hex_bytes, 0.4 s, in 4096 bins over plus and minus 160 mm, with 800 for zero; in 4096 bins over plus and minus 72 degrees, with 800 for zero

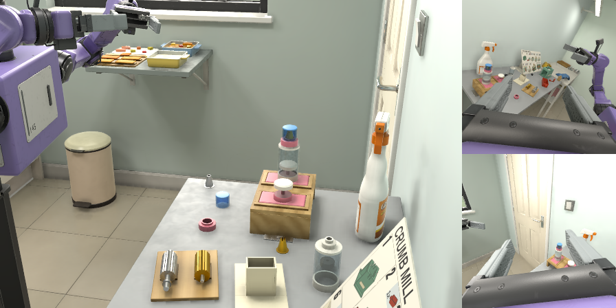R -244 191 1085, 81 6 59, 59 -18 -79, 94. L -246 256 1430, 38 7 -92, -90 -20 -39, 94. Base. Camera 662, 0 40 91, 100 0 0

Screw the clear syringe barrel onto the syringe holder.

7FF7FD80B8008008000007FD8007F5800800800000CC58558EA
